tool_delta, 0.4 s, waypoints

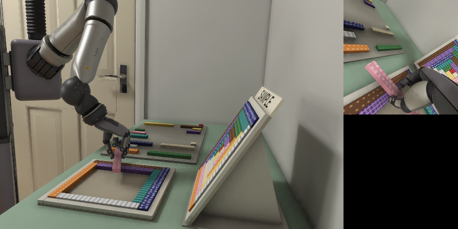R -139 252 697, 0 100 8, 99 -1 13, 7, tips 13 26 104, 13 53 105, 6 38 53, -8 36 47. Base. Camera 302, 1 19 98, 100 -3 0

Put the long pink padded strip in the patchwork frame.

R434450498499501535493t501509497i502491497r500500500 B500500500
